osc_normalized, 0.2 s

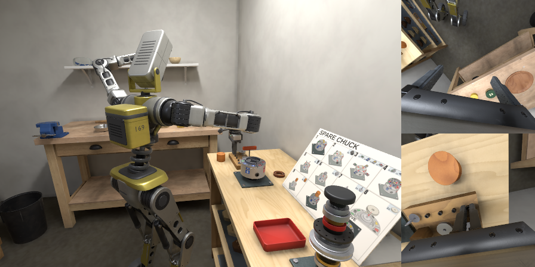R 483 -216 41, -1 0 -100, 71 71 -1, 8. L 331 316 410, 0 0 -100, 0 100 0, 110. Base. Camera -552 -799 509, 74 60 -28, 62 -78 -3

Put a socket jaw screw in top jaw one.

[0.000, 0.000, 0.143, -0.001, 0.001, -0.027, 1.00, 0.000, 0.000, 0.000, 0.000, 0.000, 0.000, -1.00, 0.000, 0.000, 0.000]
